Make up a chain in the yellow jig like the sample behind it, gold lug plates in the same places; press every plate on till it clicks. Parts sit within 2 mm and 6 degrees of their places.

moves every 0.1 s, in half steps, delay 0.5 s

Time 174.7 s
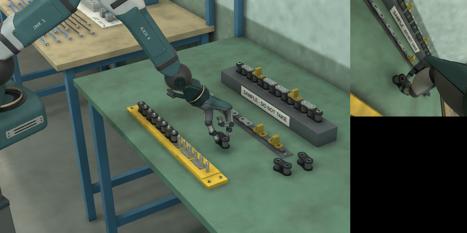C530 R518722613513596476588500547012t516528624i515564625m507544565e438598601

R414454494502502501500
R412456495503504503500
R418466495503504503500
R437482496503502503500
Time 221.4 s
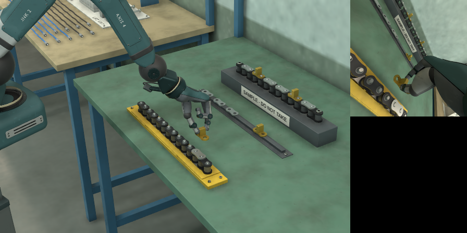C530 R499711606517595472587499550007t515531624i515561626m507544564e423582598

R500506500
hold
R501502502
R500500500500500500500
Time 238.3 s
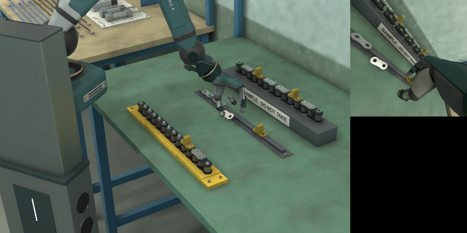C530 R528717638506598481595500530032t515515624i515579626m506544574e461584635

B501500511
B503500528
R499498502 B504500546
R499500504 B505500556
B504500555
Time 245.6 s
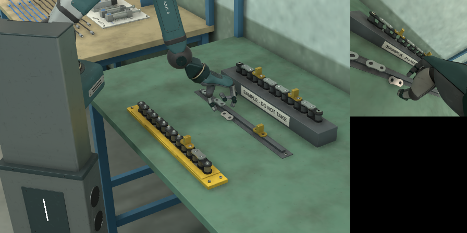C530 R523721657508600501599492515027t515517624i515574625m506544574e462588644

R499506504496498522500
R499518502497500513500
R501530502500500506500
R500528500
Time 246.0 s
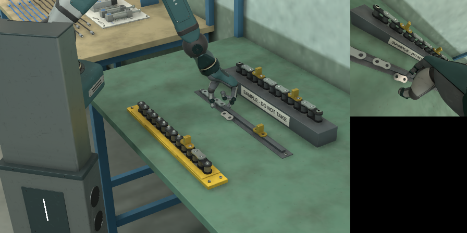C530 R521721658482598497597518515023t515520624i515572625m506543574e461587644

R500520500
R498512501
R498510499
R490508494
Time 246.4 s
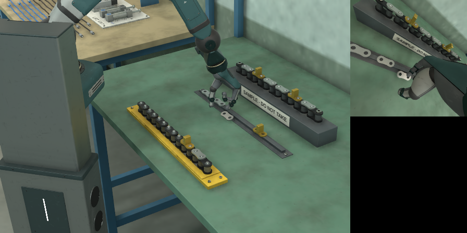C530 R520724659466594494593534515025t515519624i515575625m506544574e465591646

R481506491500502500500i499502501
R474506486i499503501
R473506485i499503501
R473506485499502502500
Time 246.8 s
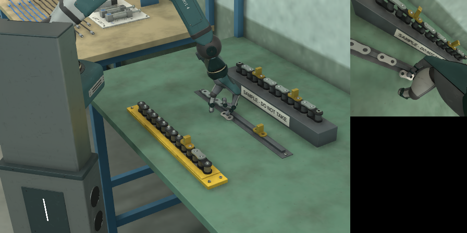C530 R520727659466594494593534515024t515519624i516573625m506544574e467592646

R474504486
R473504485501504502500
R472506483
R472506483
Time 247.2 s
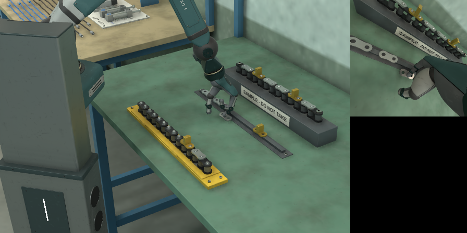C530 R516728657467594495593533515024t515519624i515573625m506543574e465591645

R473504485499502502500
R480502489
R490496494
R497488497
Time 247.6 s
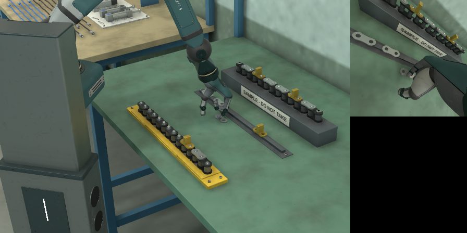C530 R512728654467594496593533513025t515519624i515575625m506543574e464589644

R499480498i500499500
R500484500
hold
hold
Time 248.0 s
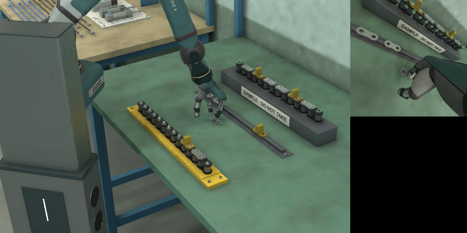C530 R508728652467594496593533512025t515519624i515575626m506543574e463588643

hold
hold
hold
hold
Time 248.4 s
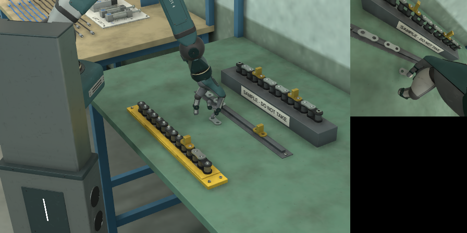C530 R507725652466594496593534512025t515519624i515575626m506543574e461586642

R499500502
hold
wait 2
R500496500501500498500
R500490500500500494500
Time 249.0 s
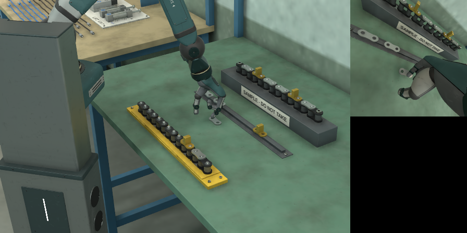C530 R508725652466594496593534512025t515519624i515575626m506543574e461586642

R498480499503500487500
R496472499502500479500
R494462500503500472500
R494458500504500470500
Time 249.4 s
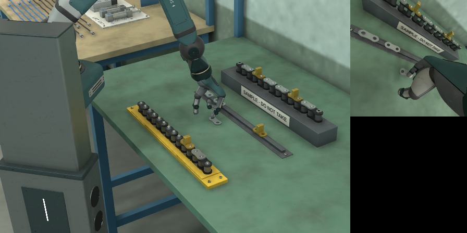C530 R507724652467594496593534512025t515519624i515575626m506543574e460586643

R496460499504500470500
R496468499504500476500
R498478499502500483500
R498488501501500489500
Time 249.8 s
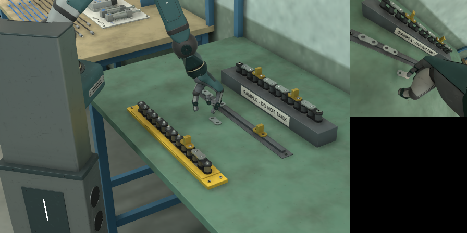C530 R507719652480598497597520512025t515519624i515575626m506543574e455581642

hold
hold
R500500500
hold
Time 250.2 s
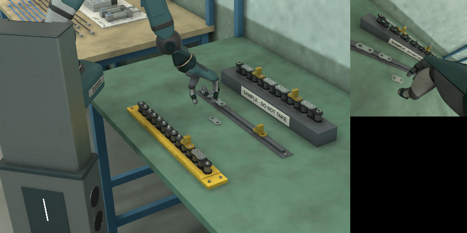C530 R507713652496600500599504513025t515519624i515575626m506543574e450577641

hold
Rt500497501i500504501
Rt500489501i500512501
Rt500478500i500524499
Rt500475499i500524498
Rt500483499i500515498
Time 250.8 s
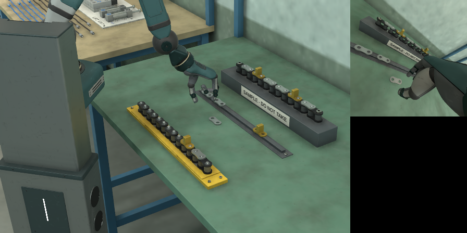C530 R507711652500600500599500513025t515519624i515575626m506543574e448576641

Rt500491499i500506499
Rt500495499i500503499
hold
hold
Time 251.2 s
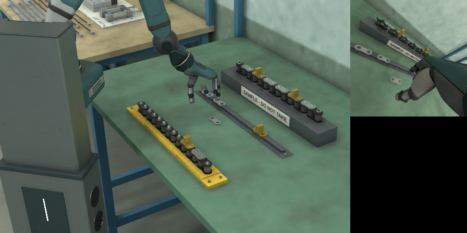C530 R507711652500600500599500513057t515499625i515598626m506544574e448576641

R502504499498498501500t500508501i500492501
R504510501496494499500t500513501i500487501
R509518502493490498500t500513501
R513526503491486496500t500509501i500494498
R518536504487480497500t500504499i500493489
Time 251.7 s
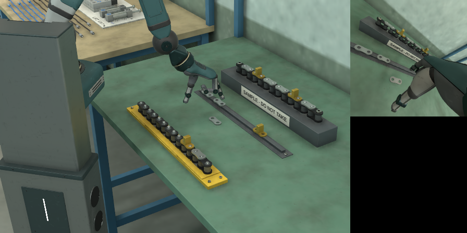C530 R507711652500600500599500513071t515488623i515604624m506544574e448576641

R520542505482474496500t500501497i501489482
R522546504482472495500t500505493i501490484
R520546505481474493500t500509486i501491492
R518542505485478492500t500511484i500497498
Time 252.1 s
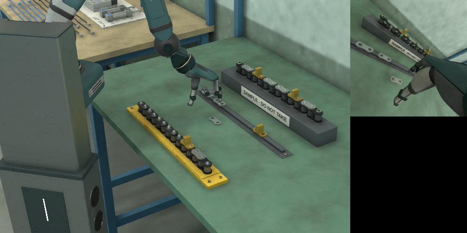C530 R508714652501600496598500518050t515502627i515590626m506544574e451578641

R516534504488482493500t501511488i501495500
R511524501491488496500t501508495i500499500
R506514500495492497500t500499501i501496499m501500499
R502506501t500501499i500498500m501500500
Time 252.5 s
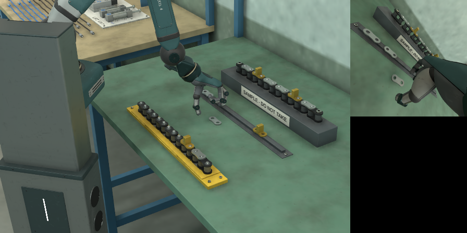C530 R513724653506598483593500537036t516509619i516576608m506544574e461587644

Rt500500499i500499500
R498500501500500500500t500504497i500497499m500500498
Rt500500499i500499500m499500500
R500500500t500503499i500497499m500500499
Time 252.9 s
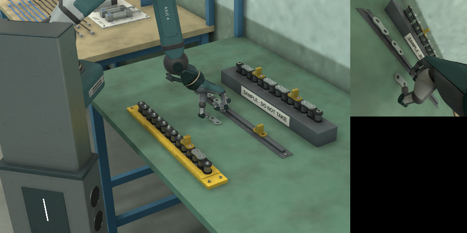C530 R516730653511597477589500546024t516519608i517572608m506544574e466592645

Rt501502501i500502501m500500501
hold
hold
R500508500
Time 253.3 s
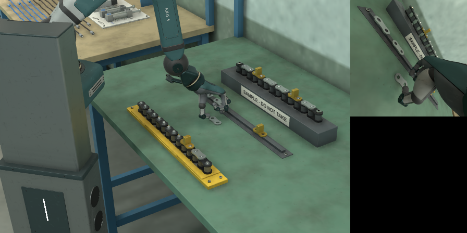C530 R516730653512597477589500547021t516521606i517569607m506544573e466592645

R500516500
R500522500
R500522500
R500516500
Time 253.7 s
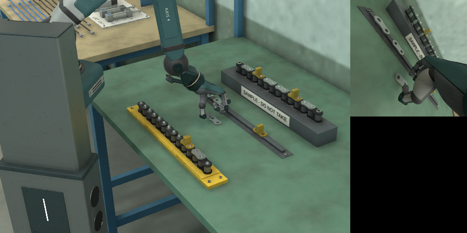C530 R516730653512597477589500547020t517522607i517571608m506544574e466592645

R500510500
R500506500
hold
hold
